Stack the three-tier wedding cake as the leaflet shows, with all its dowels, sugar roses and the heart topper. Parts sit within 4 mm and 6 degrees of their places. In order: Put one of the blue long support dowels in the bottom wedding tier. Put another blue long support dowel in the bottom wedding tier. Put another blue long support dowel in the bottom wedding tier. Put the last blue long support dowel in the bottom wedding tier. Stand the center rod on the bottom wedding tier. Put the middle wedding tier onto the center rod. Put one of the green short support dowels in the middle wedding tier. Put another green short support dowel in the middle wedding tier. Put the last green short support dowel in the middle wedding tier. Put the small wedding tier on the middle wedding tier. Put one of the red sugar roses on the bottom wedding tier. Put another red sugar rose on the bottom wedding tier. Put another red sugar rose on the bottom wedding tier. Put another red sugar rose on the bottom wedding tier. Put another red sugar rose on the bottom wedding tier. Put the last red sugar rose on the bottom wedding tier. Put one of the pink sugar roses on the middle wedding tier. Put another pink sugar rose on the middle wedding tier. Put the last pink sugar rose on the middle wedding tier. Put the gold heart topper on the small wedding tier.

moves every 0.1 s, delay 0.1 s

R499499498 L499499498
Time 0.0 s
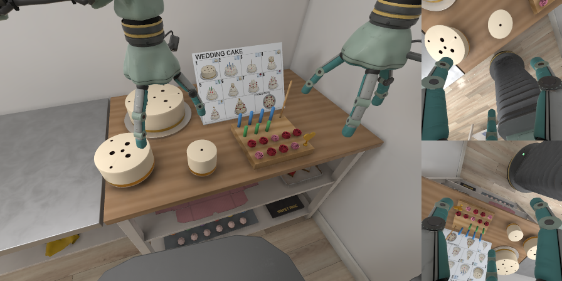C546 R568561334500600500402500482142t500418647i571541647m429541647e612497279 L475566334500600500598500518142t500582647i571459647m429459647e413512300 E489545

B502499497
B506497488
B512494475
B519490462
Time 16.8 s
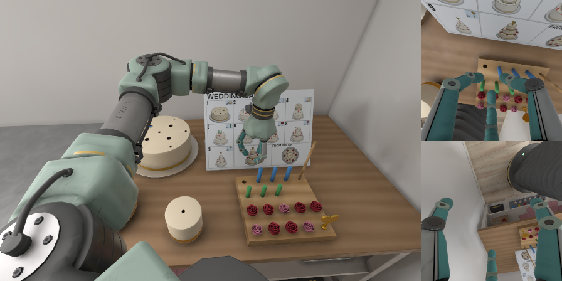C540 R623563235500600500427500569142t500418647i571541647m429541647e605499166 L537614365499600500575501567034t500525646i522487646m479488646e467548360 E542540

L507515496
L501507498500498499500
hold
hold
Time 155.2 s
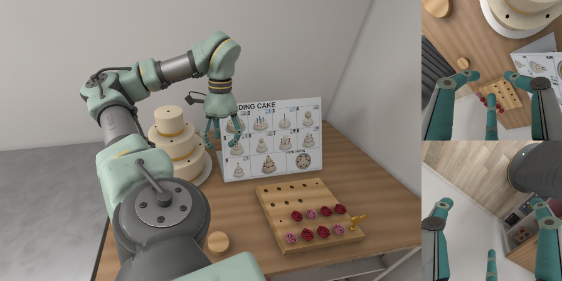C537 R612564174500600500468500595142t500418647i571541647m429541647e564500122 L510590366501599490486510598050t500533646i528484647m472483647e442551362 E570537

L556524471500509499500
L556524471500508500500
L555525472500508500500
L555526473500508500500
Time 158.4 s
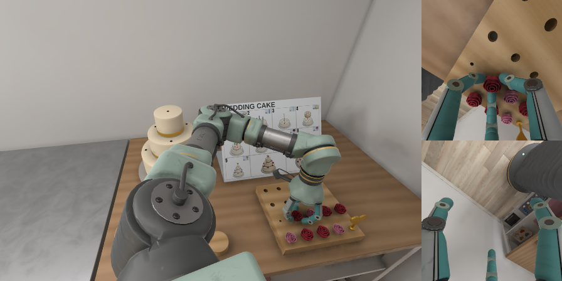C537 R611564174500600500468500595142t500418647i571541647m429541647e563500122 L566640338498599490520510597029t500523647i518489647m480489647e502575369 E570537

L499488500t500496498i492504496m506503497
L499476500t500495498i490506496m508505496
L498463500
L497455501500501500500m507504497
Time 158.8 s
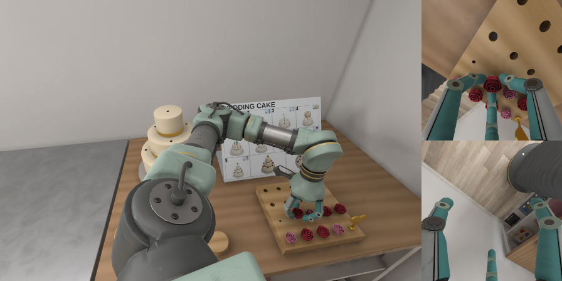C537 R611564174500600500468500595142t500418647i571541647m429541647e563500122 L566636338498599490520510597027t500523646i517490646m481490646e501574369 E570537

L492448504i492504497
L485443509500502501500t500494498
L475442517
L467445523
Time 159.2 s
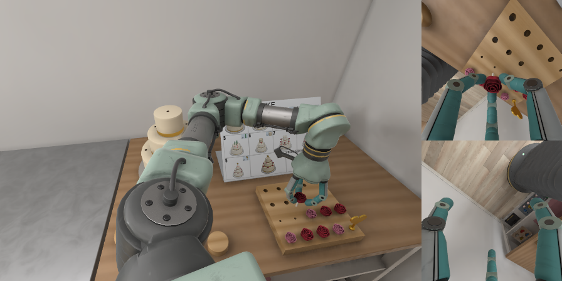C537 R611564174500600500468500595142t500418647i571541647m429541647e563500122 L563618340498599490522510597027t500523646i517490647m481490646e499566371 E570537

L461452529500501500500
L457458533500502500500i491506496m509504497
L454465536500502500500t500493497i490506495m510505496
L453469539500502500500t500494498i491505496m508504497
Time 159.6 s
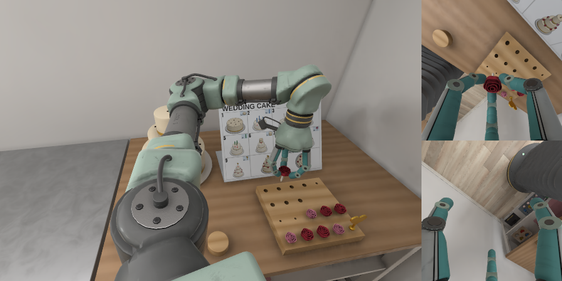C537 R611564174500600500468500595142t500418647i571541647m429541647e563500122 L550601351498599490523510597027t500523646i517490647m481490646e486557373 E570537

L452475541500502501500i492504496m507503497
L452478543500502501500t500495498
L451482544500502501500t500494498i491505496m508504497
L452485546500502500500t500493497i490506495m509505496
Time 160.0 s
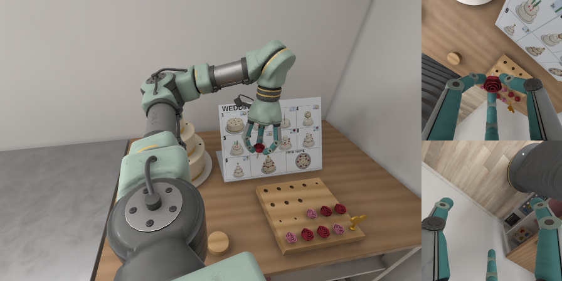C537 R611564174500600500468500595142t500418647i571541647m429541647e564500122 L534592366497599490525511596027t500523646i517490647m481489646e470554371 E570537

L452488547501502500500t500492497i489506495m510506495
L453490548501503500500t500493497i490505496m508505496
L453492548t500492497i489506495m509505496
L454495549500503501500m510505496
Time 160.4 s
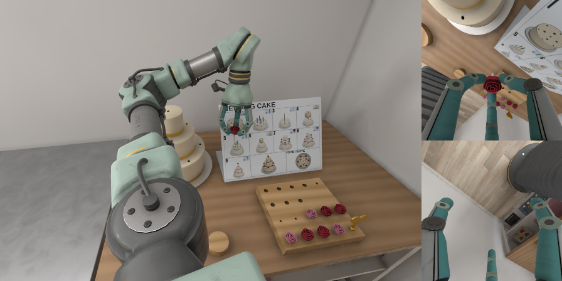C537 R611564174500600500468500595142t500418647i571541647m429541647e564500122 L518589384498599490528511596026t500523646i517490647m482490646e458554369 E570537

L454497550501503501500
Re501500500 L455499551501503500500e492490496
L456501551501503500500e497487497
L456504551501503500500e503488501
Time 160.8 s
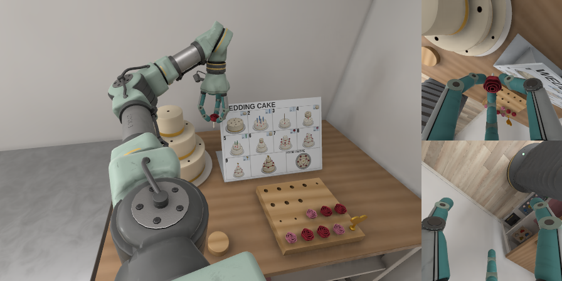C537 R611564174500600500468500595142t500418647i571541647m429541647e564500122 L502588402497599489530511595026t500523646i517490647m482489646e452553367 E570537

L457507551501503500500e511495504
L458512550501503500500
L460520547501503500500
L462529543501503501500
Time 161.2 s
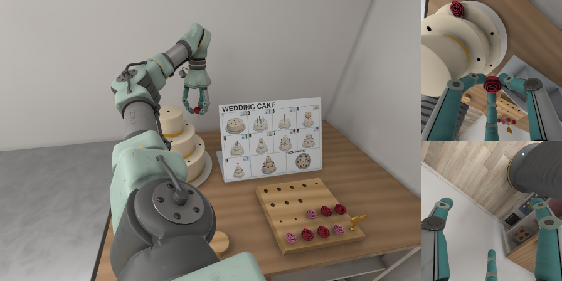C537 R612564174500600500468500595142t500418647i571541647m429541647e564500122 L488592421497599489533511594026t500523646i517490647m482489646e455551367 E570537

L466539533501503501500
L472545522501503501500
L480542512
L487533505
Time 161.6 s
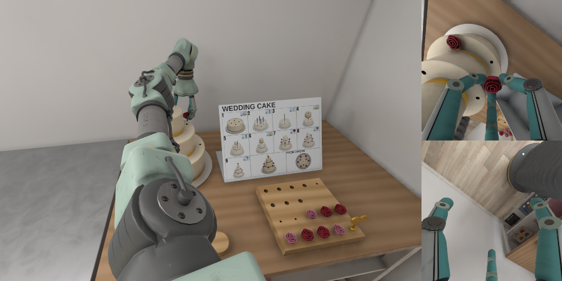C538 R611564174500600500468500595142t500418647i571541647m429541647e564500121 L475608432496599489537511592026t500523646i517490647m482489646e463556370 E570537

L493519500
hold
Lt500495498i492504497m506504497
hold
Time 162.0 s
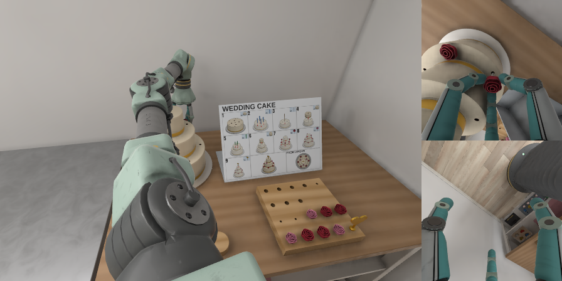C537 R611564174500600500468500595142t500418647i571541647m429541647e564500122 L474613433496599490537511592026t500523646i517490647m482489646e462556370 E570537

hold
Lm507504497
hold
L500499497500501500500
hold
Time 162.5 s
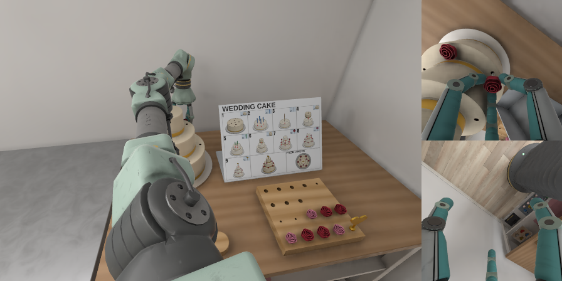C537 R611564174500600500468500595142t500418647i571541647m429541647e564500122 L474613433496599490537510592027t500523646i517490647m481490646e462556370 E570537

hold
hold
L500499496
L500500494
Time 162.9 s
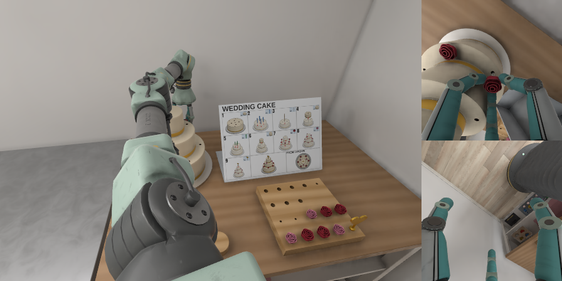C537 R611564174500600500468500595142t500418647i571541647m429541647e564500122 L474613433496599490538511592027t500523646i517490647m481490646e462556370 E570537

L500502494
L500505495
L500508497
L500510498
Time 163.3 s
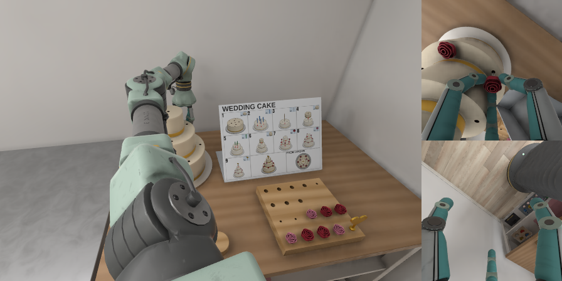C537 R611564174500600500468500595142t500418647i571541647m429541647e564500122 L474615432496599490537511592027t500523646i517490647m481490646e460555369 E570537

L499514499
L499516499
L500512499
L500505498
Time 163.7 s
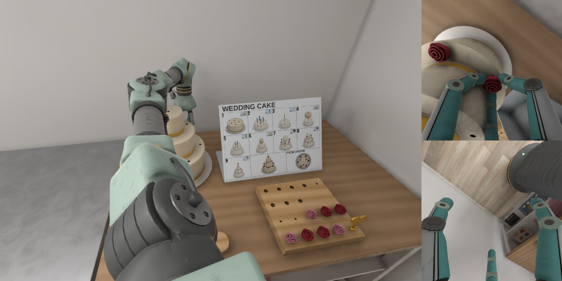C537 R612564174500600500468500595142t500418647i571541647m429541647e564500122 L474620432496599490537511592027t500523646i517490647m481490646e460556369 E570537

hold
hold
hold
Lt500496498i495504497m505503498
L499497498t500499499i498501499m502501499
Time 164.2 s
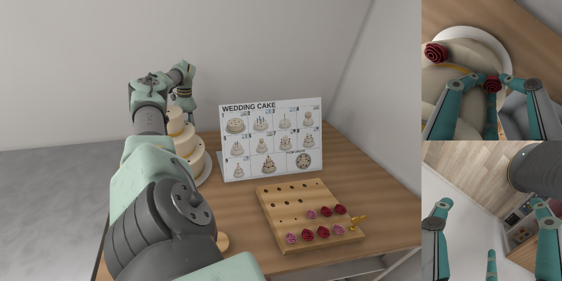C537 R612564174500600500468500595142t500418647i571541647m429541647e564500122 L474621432496599490537511592027t500523646i517490647m481489646e460556369 E570537

Lt500501500i501500500m499500500
L499496499t500502500i502499500m498499500
L500488499t500503500i503498500m497498500
L502479500t500504500i503498500m496498500
